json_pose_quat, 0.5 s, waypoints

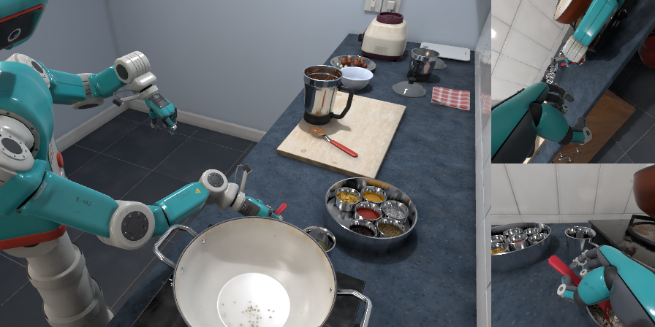R 496 -115 66, 78 14 -61, 23 -97 6, 5, tips 11 20 72, 12 39 73, 4 30 42, -7 29 37, -14 27 33. L 298 121 182, 0 -1 -100, -64 77 0, 16, tips 10 -13 72, 11 -48 73, 4 -29 49, -6 -27 43, -14 -26 39. Camera 237 -654 655, 26 76 -60, 95 -32 0
{"right": {"position": [0.496, -0.115, 0.066], "rotation": [0.022, -0.890, -0.117, -0.440], "gripper": 0.005, "thumb": [0.011, 0.020, 0.072], "index": [0.012, 0.039, 0.073], "middle": [0.004, 0.030, 0.042], "ring": [-0.007, 0.029, 0.037], "little": [-0.014, 0.027, 0.033]}, "left": {"position": [0.298, 0.121, 0.182], "rotation": [0.003, 0.339, -0.941, 0.002], "gripper": 0.016, "thumb": [0.010, -0.013, 0.072], "index": [0.011, -0.048, 0.073], "middle": [0.004, -0.029, 0.049], "ring": [-0.006, -0.027, 0.043], "little": [-0.014, -0.026, 0.039]}}

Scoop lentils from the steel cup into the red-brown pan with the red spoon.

{"right": {"position": [0.502, -0.097, 0.047], "rotation": [0.032, -0.926, -0.228, -0.298], "gripper": 0.000, "thumb": [0.012, 0.027, 0.069], "index": [0.013, 0.033, 0.070], "ring": [-0.007, 0.028, 0.037]}, "left": {"rotation": [0.003, 0.337, -0.941, 0.002], "thumb": [0.011, -0.013, 0.072]}}
